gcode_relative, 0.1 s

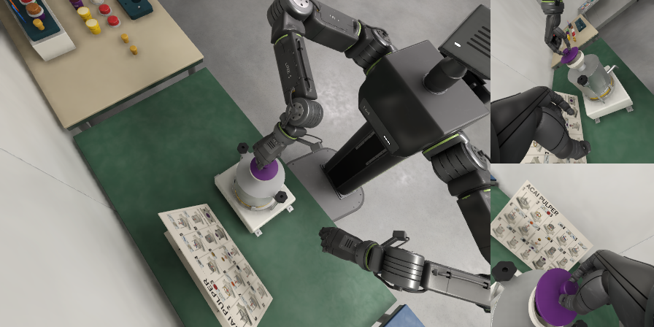R 523 -24 1104, 0 -1 -100, 98 19 0, 8, tips 13 24 104, 13 53 105, 6 38 53, -9 36 47, -18 36 42. L 459 243 1103, 0 0 -100, -50 87 0, 30, tips 13 -10 104, 12 -69 105, 6 -36 63, -8 -34 56, -18 -33 50. Base. Camera 746 186 1844, -21 -30 -93, -90 43 7

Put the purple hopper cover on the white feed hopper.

T1 G91 G1 X-2.4 Y-2.3 Z-2.2 A-0.5 B0.3 C0.0 S0.0
T2 G91 G1 X0.0 Y0.0 Z0.0 A0.0 B0.0 C0.0 S29.9
